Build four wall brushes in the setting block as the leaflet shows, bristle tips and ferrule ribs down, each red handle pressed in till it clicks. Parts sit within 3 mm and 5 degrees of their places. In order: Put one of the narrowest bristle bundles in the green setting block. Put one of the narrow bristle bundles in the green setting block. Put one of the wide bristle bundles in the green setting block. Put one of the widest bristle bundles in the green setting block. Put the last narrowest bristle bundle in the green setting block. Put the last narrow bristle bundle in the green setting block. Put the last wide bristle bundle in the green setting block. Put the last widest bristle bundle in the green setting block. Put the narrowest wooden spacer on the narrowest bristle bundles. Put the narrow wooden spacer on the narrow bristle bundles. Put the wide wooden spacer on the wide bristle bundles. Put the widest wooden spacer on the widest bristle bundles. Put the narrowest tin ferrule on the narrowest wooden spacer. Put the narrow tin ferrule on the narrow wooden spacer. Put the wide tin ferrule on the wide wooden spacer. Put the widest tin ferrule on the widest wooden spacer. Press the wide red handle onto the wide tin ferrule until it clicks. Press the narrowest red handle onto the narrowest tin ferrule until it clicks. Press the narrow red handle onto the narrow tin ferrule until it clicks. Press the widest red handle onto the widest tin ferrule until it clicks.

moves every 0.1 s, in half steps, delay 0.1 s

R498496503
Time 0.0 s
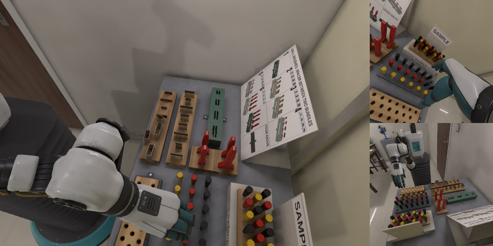C554 R495620275500600500599500485096t515488623i521606624m504606625r487607622l472604602e422629299

Rm500498500
Ri498500500m500481499r500489501l500498501
Ri496500500m500456485r500458494l502476507
Ri495500500m502446462r502437467l506446496
Rm502461457r503451448l507440468
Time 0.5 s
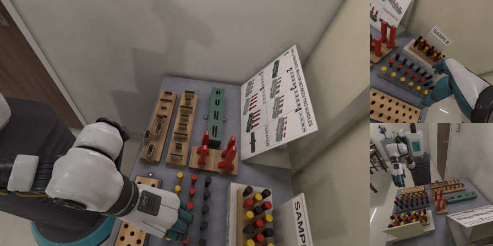C554 R495620276500600500599500485091t515488623i519605624m504582622r487588622l472597606e422629300

Ri498500500m502484470r502479458l505463455
Rl501490466
Rm500499494
Rm500500496r500500498l500502495
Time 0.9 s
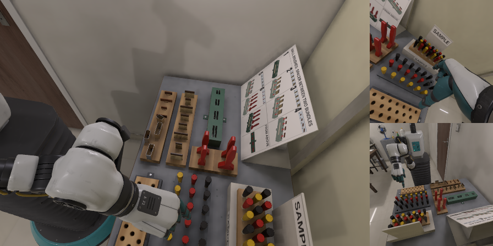C554 R494620276500600500599500485072t515488623i515605624m506544578r490539571l479538566e422629300

R499492502m500500497r500500498l500501497
R499482502r500500498l501500498e500486497
R499468502r500500498e495472496
R496454502e492456497
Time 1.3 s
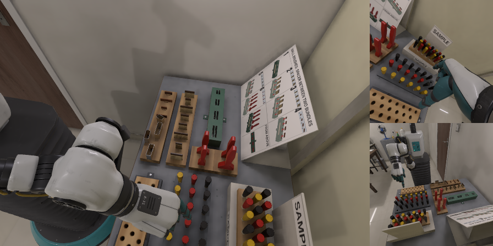C554 R495619275500600500599500485072t515488623i515606624m506544574r490539568l478539560e422628299

R496446502498500499500e492448497
R498438503r500501499e495442496
R498442503e495444496
R499448502e494446495
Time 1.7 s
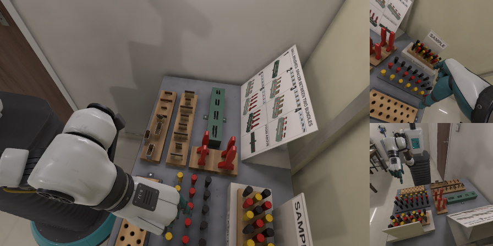C554 R494610275501600500599499485072t515488623i515606624m506544574r490540567l479539560e421618299

R499454502e491450495
R500448503e494446495
R499450504e494448498
R498452503e495450496
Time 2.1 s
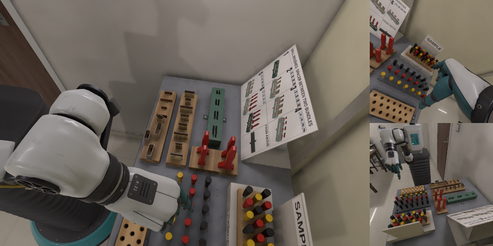C554 R494600275500600500599500485072t515488623i515606624m506544574r490540567l479539560e420608299

R498456503e492454497
R499454502e494452495
R499452502e495450496
R499452502e495450496
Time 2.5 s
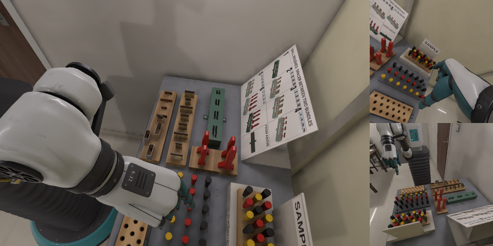C554 R494591275500600500599500485072t515488623i515606624m506544574r490540567l479539560e419598298

R498450503e497450498
R498452503e497450498
R498452503500500500500e497450498
R499456502e495454496
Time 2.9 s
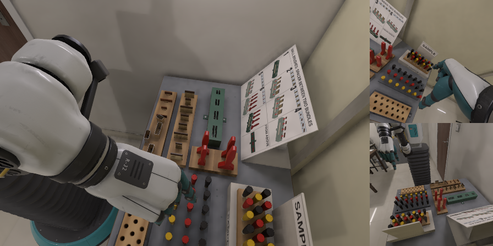C554 R494582275500600500599500485072t515488623i515606624m506544574r490540567l479539560e418589298

R499462502e494458498
R499474502e494470498
R498486503
hold
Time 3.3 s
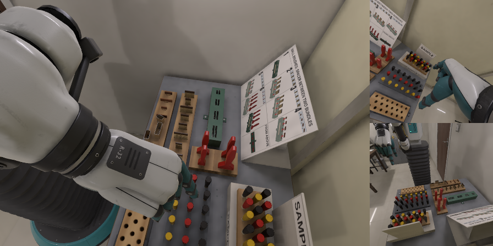C554 R495576275500600500599500485072t515488623i515606624m506544574r490540567l479539560e417581298

hold
R498494503500500500500
hold
hold
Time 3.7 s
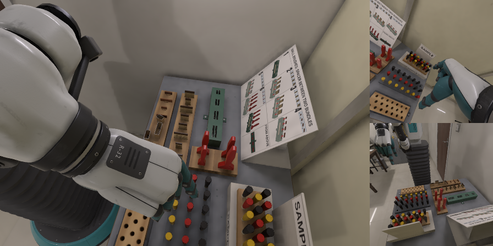C554 R495576275500600500599500485072t515488623i515606624m506544574r490540567l479539560e417581298

R496494499498494499500t500511502i500489502
R491492495498486496500
R485492491495474494500t500514501i500486501
R480492490493466489500t500510500i500489500
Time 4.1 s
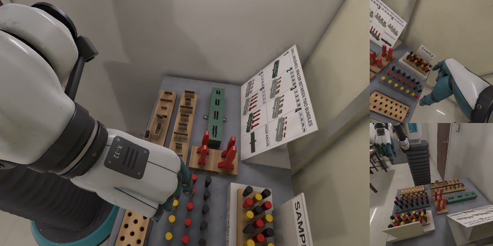C554 R494575275501600499599499488059t515496625i515596626m506544574r490540567l479539560e417581297

R478494486491460488500t500508499i500490499
R475494483493460489500t500509499i500490499
R472494481493460489500t500510500i500488500
R470494479493460489500t500511500i500488500
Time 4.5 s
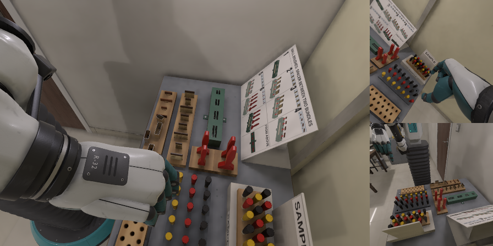C554 R491575272508600495599492513040t515509624i515582625m506544574r490540567l479539560e415585291

R468496475493460489500t500510500i500495500
R467496474493460489500t500504500
R464496472492460491500t501507499i501489498m500500499r500500498l500501499
R464496472493460489500t500502500i500497500m501500500r500500499l500501500
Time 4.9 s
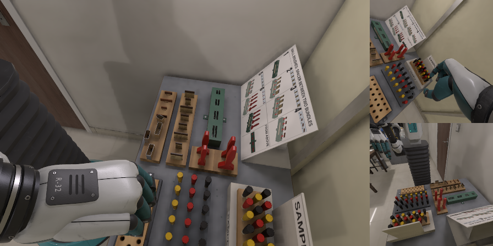C554 R485575267517598494591487538023t515520624i515573625m506544574r490540567l479539560e411590279

R462496471493460489500t501512498i501490498m500500499r500500499l500500499
R462496471495460491500t502526493i503479493m500500497r500500497l500500497
R461496469495460491500t499498501i499504501m500500501r500500501l500499500
R462496468493460489500m500500502l500500501
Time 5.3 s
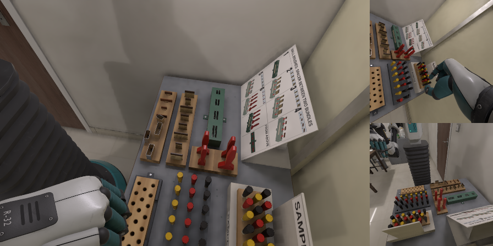C554 R479574261525597494577484562002t516534622i517558622m506544573r490540565l479539558e403592262

R460498467493460489500r500500502
R462496468493460489500
R462498468495460491500
R462498468495460491500
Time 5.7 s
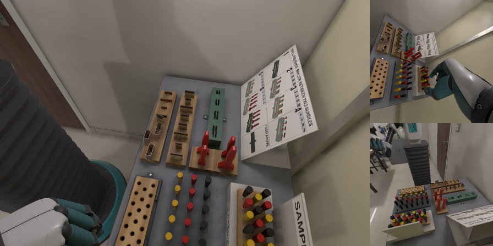C554 R472575254532595496557484580018t515524625i515570625m506544574r490540566l478539559e392590242

R462500468493460489500
R463504469493460489500
R465524470493460489500
R466546471495460491500
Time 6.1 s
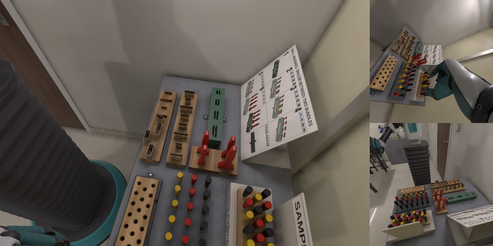C554 R465575248539592501533485593019t515523625i515570625m506544574r490540566l478539559e380583227

R468570473493460489500
R470588474493460489500
R473604476493460489500
R474614478493460489500
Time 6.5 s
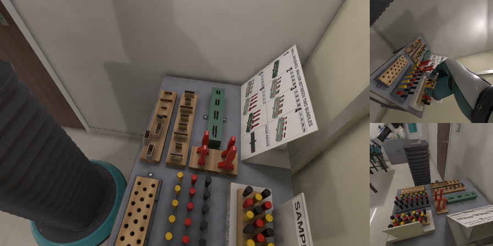C554 R459587242544589508506488599019t515523625i515570625m506544574r490540566l478539559e370581221

R478616480493460489500
R478614483492460491500
R483600487490460490500
R486588489492462491500
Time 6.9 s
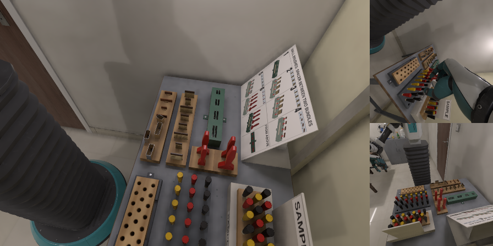C554 R455610238547587516479493598019t515523625i515570625m506544574r490540566l478539559e366587224

R491566493493468492500
R495544496495476494500
R497520500
hold
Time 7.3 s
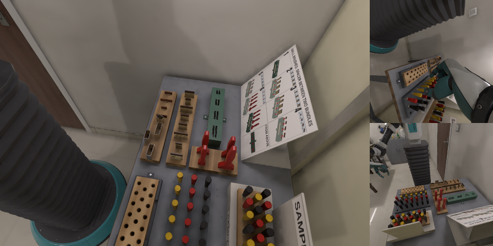C554 R453624237548585523459498591019t515523625i515570625m506544574r490540566l478539559e369592230

hold
hold
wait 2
R500494503
R499492504
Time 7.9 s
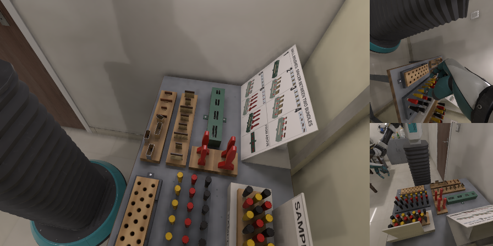C554 R453625236548585523457499590019t515523625i515570625m506544574r490540566l478539559e370592230

hold
hold
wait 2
B501501504
B503503513
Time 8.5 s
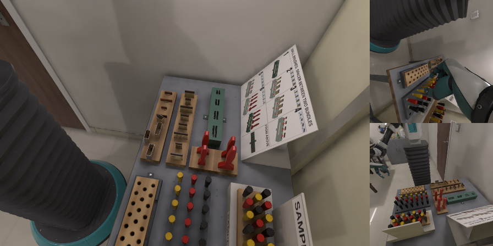C554 R453624237548585523457499590019t515523625i515570625m506544574r490540566l478539559e370592230

B506505524
B508508534
B511511544
B513513552
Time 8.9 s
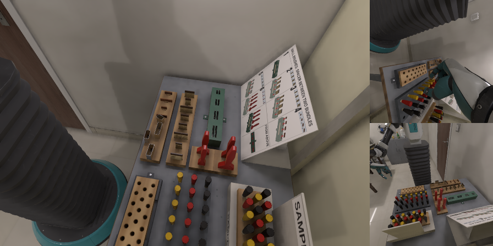C554 R460624245547584526452499588019t515523625i515570625m506544574r490540566l478539559e378592233

B514514560
B516516569
B517517574
B518519578
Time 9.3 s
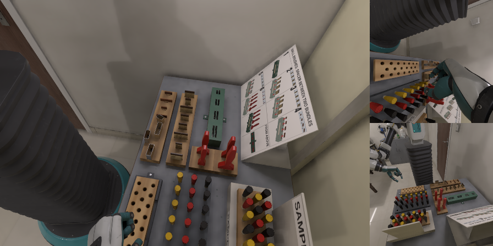C554 R481624269541585534437499578019t515523625i515570625m506544574r490540566l478539559e401592244

B519520582
B519520583
B520521585
B519521583
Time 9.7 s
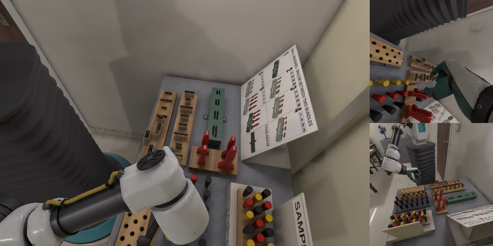C554 R500624308532585542421499561019t515523625i515570625m506544574r490540566l478539559e429592265

B519520583
B518519579
B517517573
B516516567
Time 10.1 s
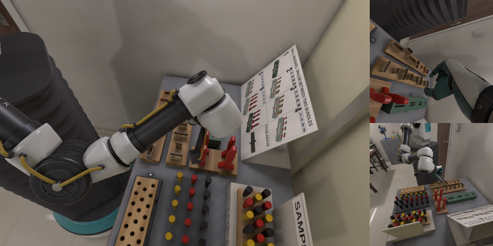C554 R511624351521585549409499541019t515523625i515570625m506544574r490540566l478539559e451592292

B514515561
B512513552
B510510543
B508507534
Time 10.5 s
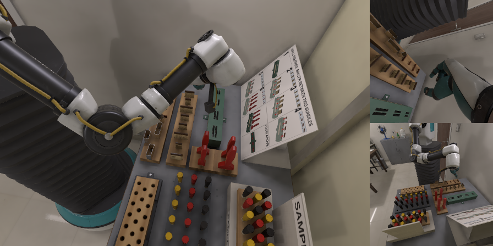C554 R511624384512585552403499524019t515523625i515570625m506544574r490540566l478539559e463592315

B506505523
B503503512
hold
hold
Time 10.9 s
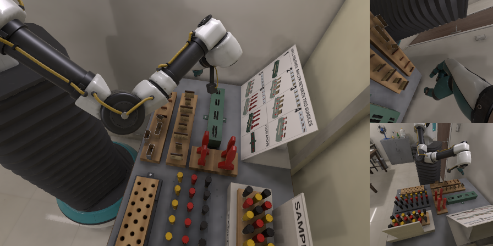C554 R510624397508585552401499517019t515523625i515570625m506544574r490540566l478539559e468592325

hold
hold
hold
R489496504
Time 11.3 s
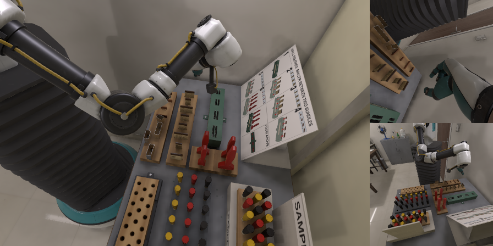C554 R510624397509585553401499517019t515523625i515570625m506544574r490540566l478539559e467592325

R481494505497500500500
R472492506
R468492508494500501500
R465494509494500501500
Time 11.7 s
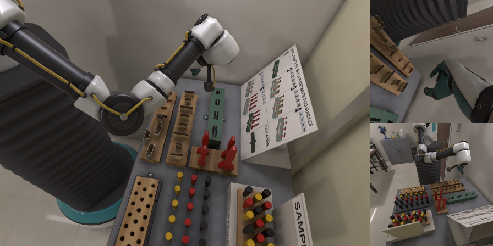C554 R508624398509585552401499517019t515523625i515570625m506544574r490540566l478539559e467593325

R464494510494500501500
R466494511494498501500
R469496511494498501500
R477496510494500501500
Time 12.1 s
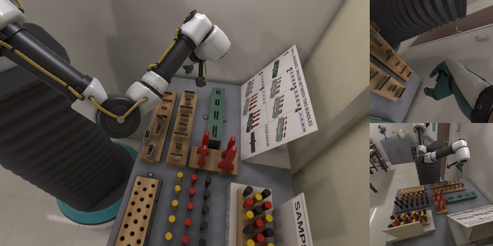C554 R501623399508587548401500517019t515523625i515570625m506544574r490540566l478539559e464595325

R483496509494500501500
R493496509494500501500
R498496509494498501500
R508498509
